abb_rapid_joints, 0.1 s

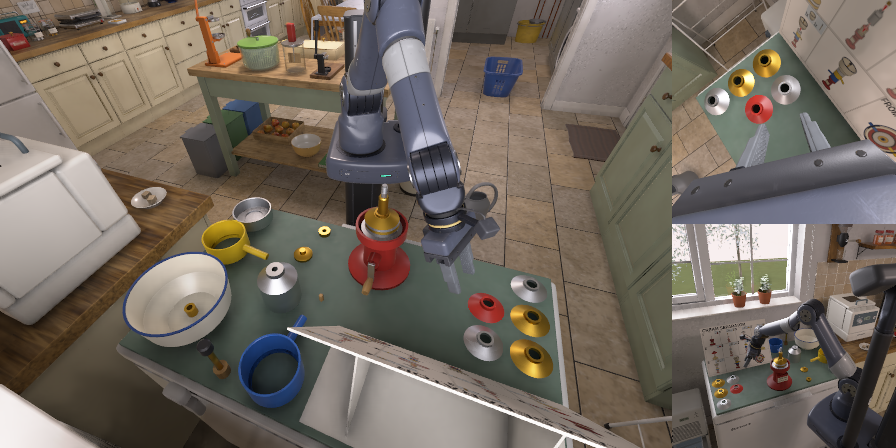R joints -17 47 74 24 41 126, 612 227 154, 24 35 -90, 82 -57 0, 47. Torso joints 580. Base. Camera 991 58 645, -71 -12 -69, -12 99 -5
MoveAbsJ [-16.5,47.0,73.9,24.1,41.5,125.6], vmax, fine, tool0;
g_MoveTo 47.2;
Set_torso [580.0];
Set_base [0.0,0.0,0.0];

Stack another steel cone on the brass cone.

MoveAbsJ [-18.8,54.2,66.3,23.2,40.7,128.4], vmax, fine, tool0;
